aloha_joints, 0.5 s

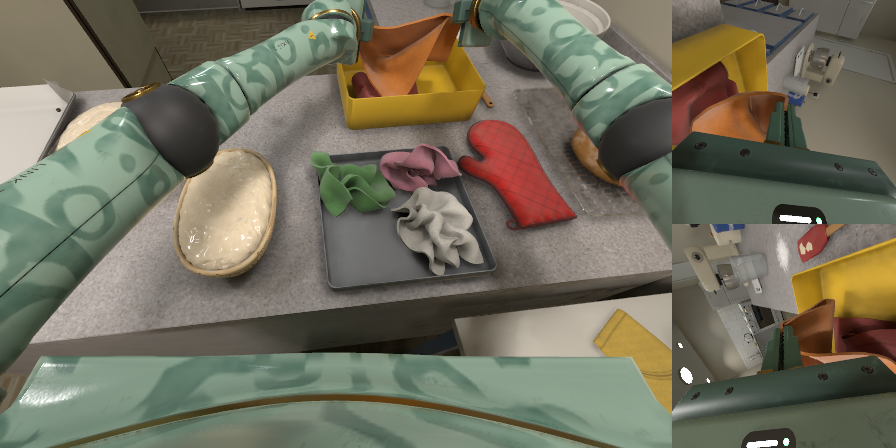R joints 77 23 -59 48 46 -44 -48, 805 -264 193, 88 2 -47, -47 -2 -88, 3. L joints 80 -8 -72 33 26 -33 -30, 776 -47 192, 89 -28 -35, 33 -10 94, 3. Torso joints 378. Base. Head 0 60. Camera 119 0 497, 50 0 -87, 0 -100 0
[1.396, -0.135, -1.253, 0.584, 0.454, -0.572, -0.523, 0.02, 1.346, 0.393, -1.036, 0.832, 0.806, -0.760, -0.843, 0.03, 0.378, 0.000, 0.000, 0.000, 0.002, 1.049]

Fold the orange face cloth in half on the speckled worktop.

[1.395, -0.135, -1.253, 0.586, 0.448, -0.571, -0.519, 0.00, 1.345, 0.394, -1.036, 0.833, 0.804, -0.759, -0.842, 0.00, 0.378, 0.000, 0.000, 0.000, 0.001, 1.048]
